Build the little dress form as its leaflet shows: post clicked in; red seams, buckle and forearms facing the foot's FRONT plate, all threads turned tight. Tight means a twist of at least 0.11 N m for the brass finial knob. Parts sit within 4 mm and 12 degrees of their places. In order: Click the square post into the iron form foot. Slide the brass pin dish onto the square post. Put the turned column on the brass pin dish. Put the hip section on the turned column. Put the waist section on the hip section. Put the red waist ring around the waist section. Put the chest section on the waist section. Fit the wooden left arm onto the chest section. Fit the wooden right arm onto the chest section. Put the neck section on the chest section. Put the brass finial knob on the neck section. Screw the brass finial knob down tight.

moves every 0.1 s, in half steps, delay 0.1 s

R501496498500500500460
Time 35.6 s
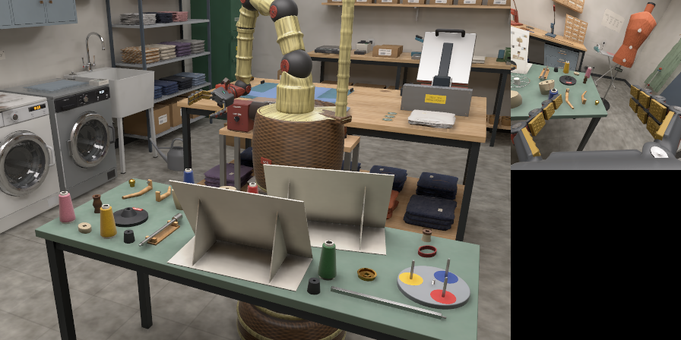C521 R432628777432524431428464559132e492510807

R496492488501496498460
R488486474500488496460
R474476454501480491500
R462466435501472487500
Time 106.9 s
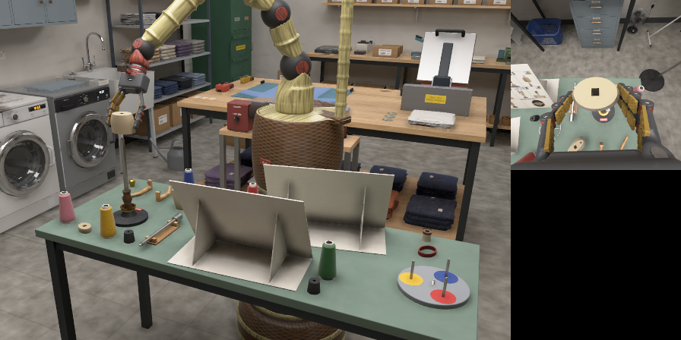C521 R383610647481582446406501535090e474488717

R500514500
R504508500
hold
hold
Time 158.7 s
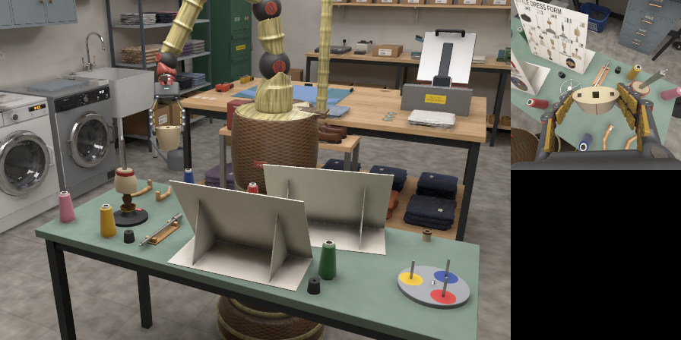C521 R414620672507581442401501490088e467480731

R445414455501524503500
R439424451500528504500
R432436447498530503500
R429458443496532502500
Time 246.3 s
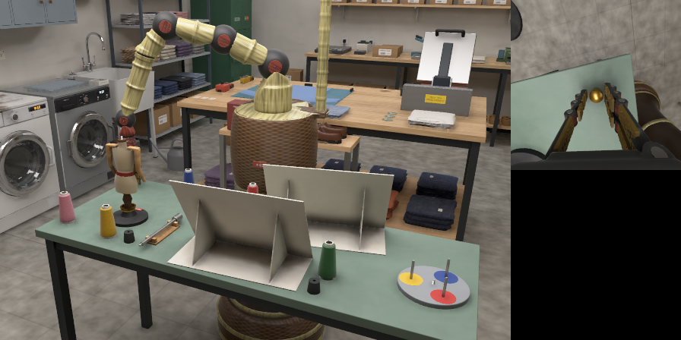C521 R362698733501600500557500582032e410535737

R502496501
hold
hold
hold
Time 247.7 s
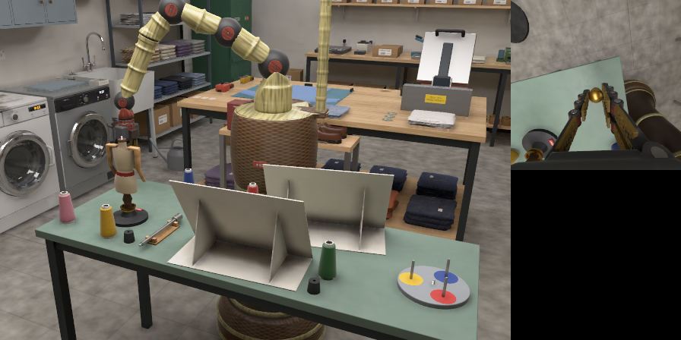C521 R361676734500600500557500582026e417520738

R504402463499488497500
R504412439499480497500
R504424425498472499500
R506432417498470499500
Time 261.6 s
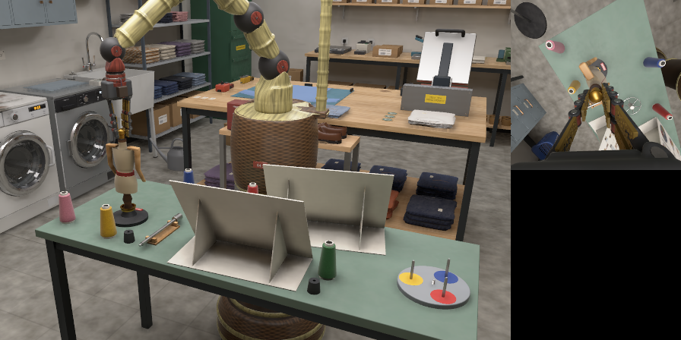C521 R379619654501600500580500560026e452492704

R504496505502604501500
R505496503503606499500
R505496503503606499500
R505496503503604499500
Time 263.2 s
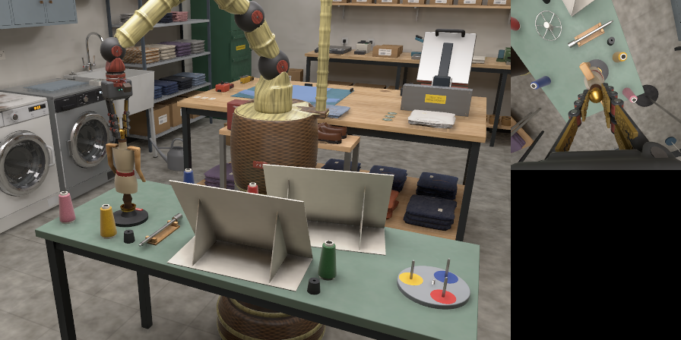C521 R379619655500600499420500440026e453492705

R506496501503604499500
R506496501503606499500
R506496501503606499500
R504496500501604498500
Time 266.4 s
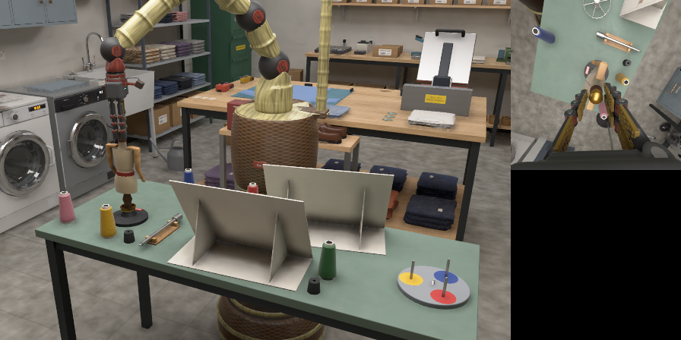C521 R379619655501600500508500400036e453493704

R503496502498398499500
R503496502500400500500
R503498502499400502500
R503496499497398501500
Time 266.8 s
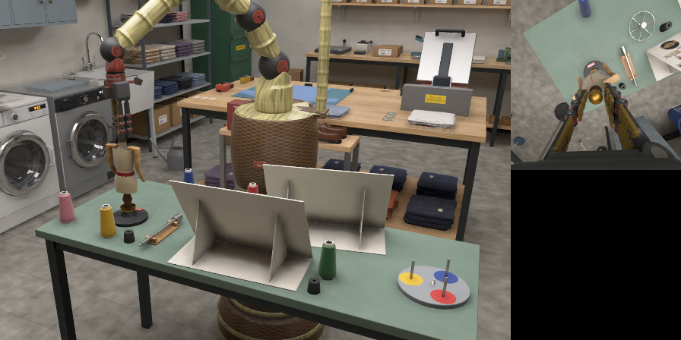C521 R379619655501600500575500434036e453493704

R503496502498398499500
R503496502498398499500
R503498502498398499500
R502496501500398500500
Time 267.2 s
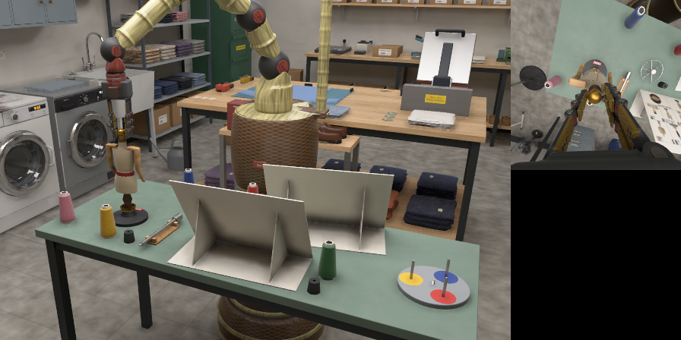C521 R379619655501600500600499506036e453493704

R502496501499398502500
R503496502497398501500
R503496502498398499500
R503496502498406499500
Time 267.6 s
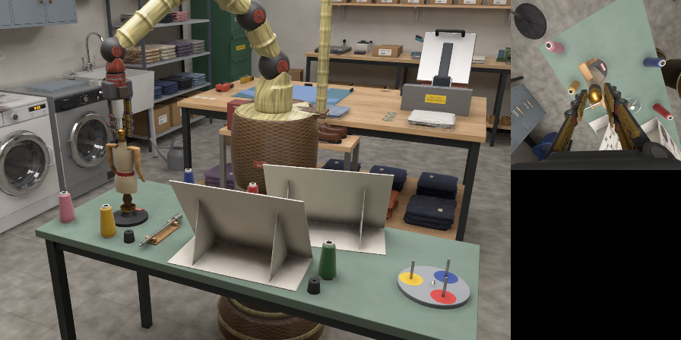C521 R379619655501600500567500574036e453493704

R502496501500442500500
R502496501500480500500
hold
R503496502499500502480
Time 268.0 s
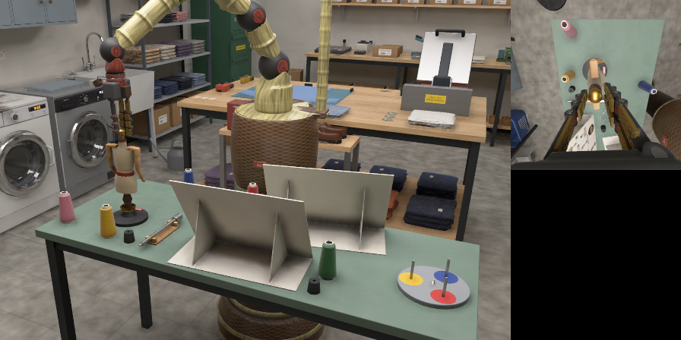C521 R379619655501600500537499593036e453493704

hold
hold
hold
hold
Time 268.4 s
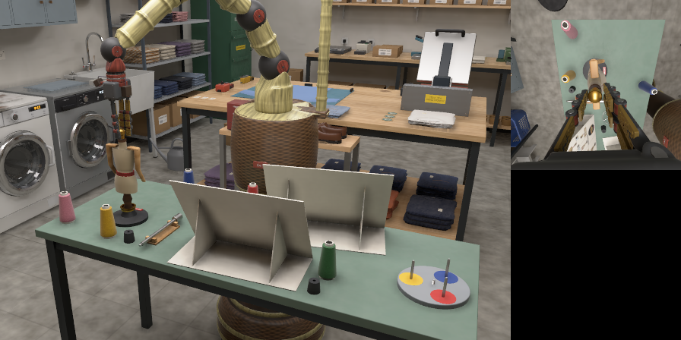C521 R379619655500600500537500593030e453493705

R503496502
hold
hold
R503496502500508500500
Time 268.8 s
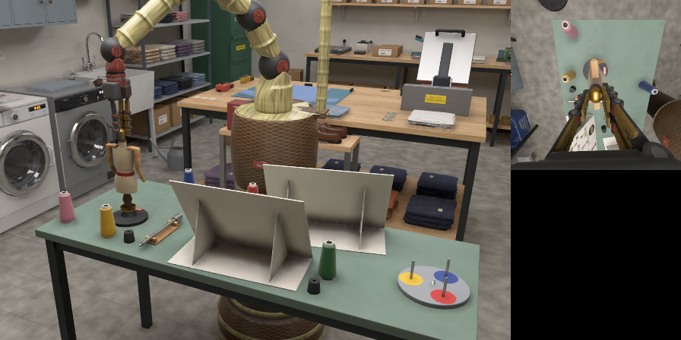C521 R379619654500600500537500593026e453493704

R503496502500544500500
R503496502502580501500
R505496503503598499500
R504496505503602499500
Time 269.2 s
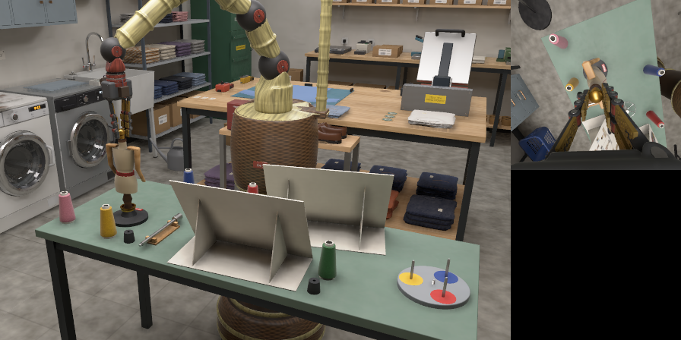C521 R379619654500600500571500571026e453493704

R504496505503602499500
R505496503503602499500
R505496503503602499500
R507496504503602499500
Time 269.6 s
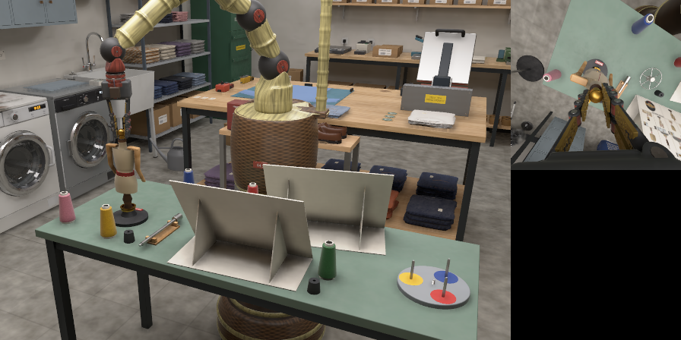C521 R379619654500600500600500501026e453493705

R507496504503602499500
R507496504502602501500
R505496503502602501500
R505496503502602501500
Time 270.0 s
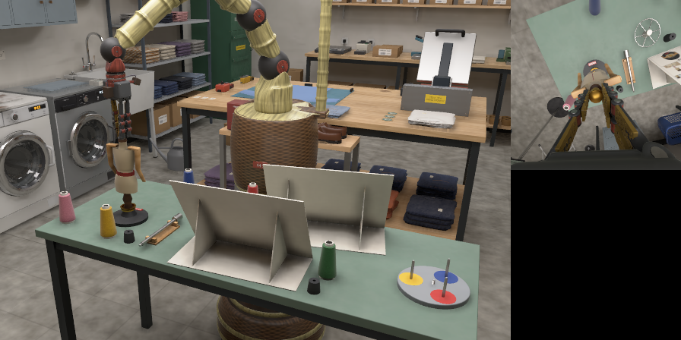C521 R379619654500600500572500430026e453493705

R505496503503602499500
R505496503503602499500
R505496503502602501500
R505496503503602502500
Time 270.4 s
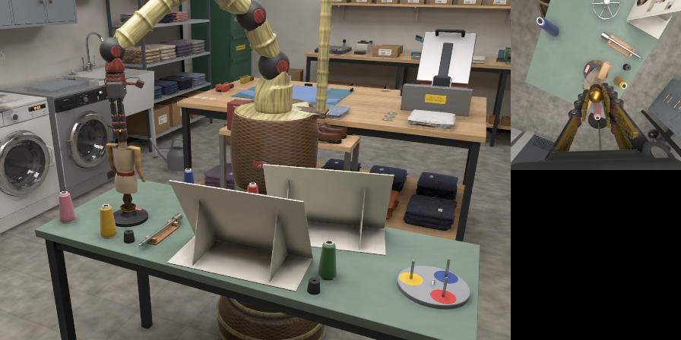C521 R378619654501600499503499400026e453493705

R506496501504600500500
R506496501503600499500
R506496501503602499500
R506496501503602499500
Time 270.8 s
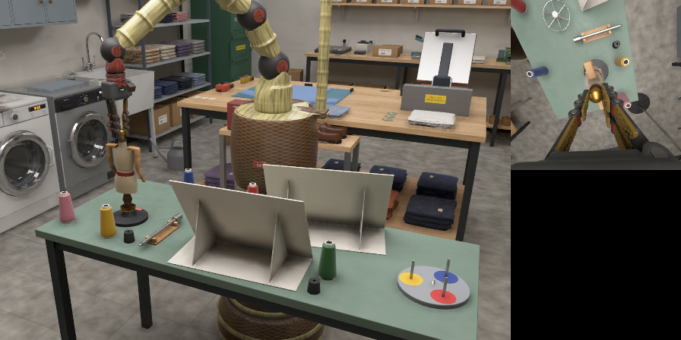C521 R378619655500600499432500426026e453493705

R506496501503602499500
R506496501503602499500
R506496501501602498500
R506496501501602498500
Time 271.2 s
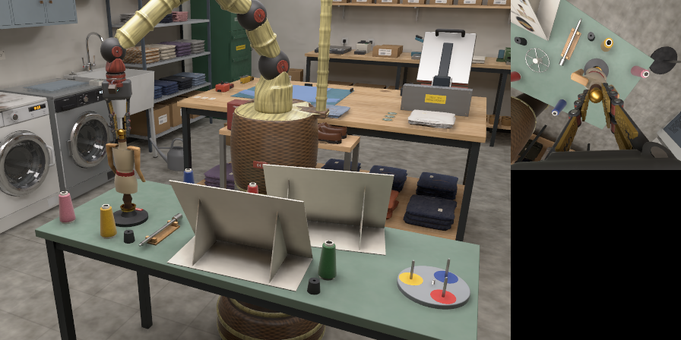C521 R379619655500600500400500495026e453494705

R504496500501602498500
R504496500500594500500
R504496500500558500500
R504496500500520500500
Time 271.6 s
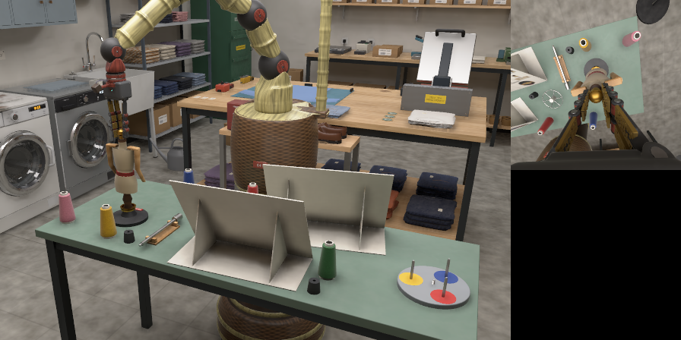C521 R379619655500600500421500561026e453494705

R504496500500504500500
Re488502488
hold
hold
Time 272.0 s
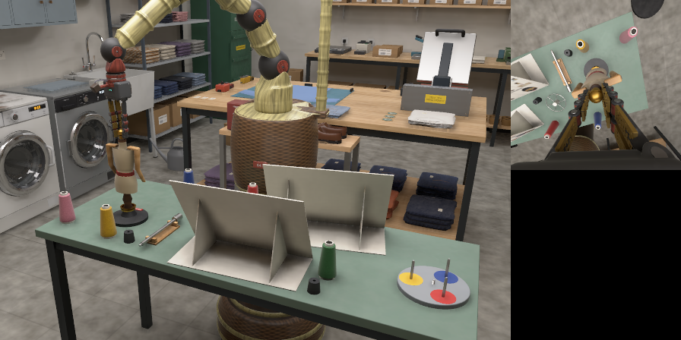C521 R379619655500600500423500564026e453493704

R504496500500500500510
hold
hold
hold
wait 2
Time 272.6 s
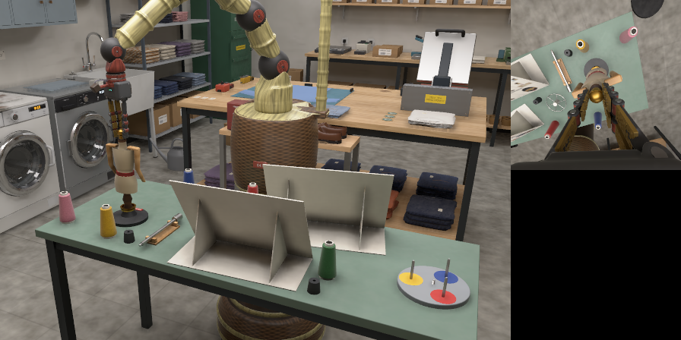C521 R379619654500600500423500564031e453493704

R501496503500492500500
R501496503500456500500
R502496504498416499500
R503496502498398499500
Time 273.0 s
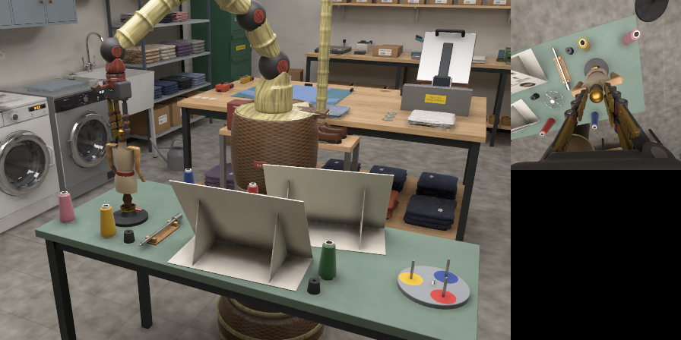C521 R379619654500600500415500553036e453493704

R503496502498396499500
R504496500498396499500
R502496501497396501500
R502496501499396502500
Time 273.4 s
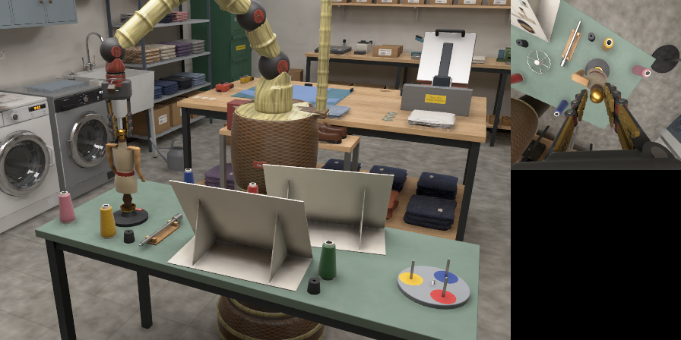C521 R379619655501600500403501477036e453494704

R503496502500398500500
R503496502498398499500
R503496502498396499500
R503496502498396499500
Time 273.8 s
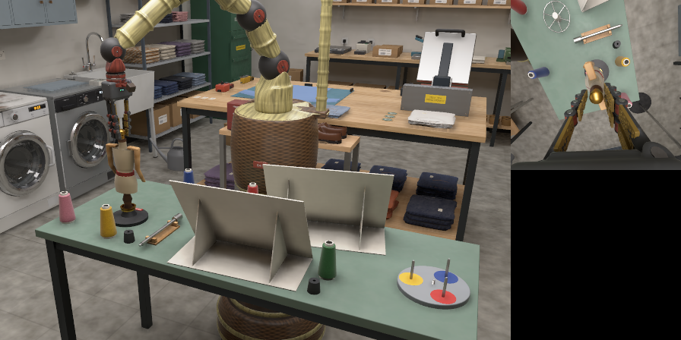C521 R379619654501600500447500415036e453493704

R503496502500396500500
R503496502500396500500
R503496502498396499500
R502496501498396499500
